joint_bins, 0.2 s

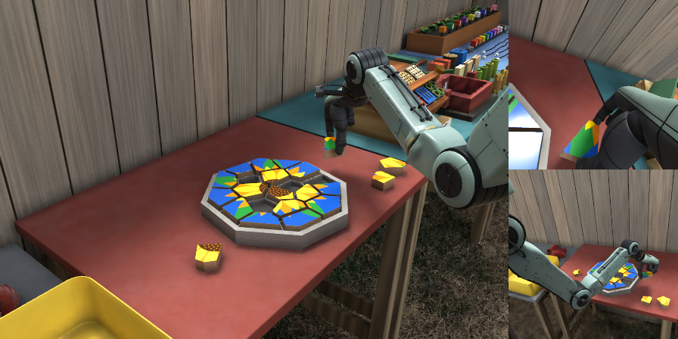R joints 31 22 91 -9 -76 14, 622 -343 94, 1 -1 -100, 70 -72 1, 41, tips 19 16 149, 20 97 150, 8 54 76, -14 52 67. Torso joints 727. Base. Camera 96 667 606, 54 -70 -47, -79 -61 0

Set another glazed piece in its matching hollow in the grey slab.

134 126 134 158 126 83 57 128 128 128 128 128 128 128 128 128 128 128 128 128 128 128 128
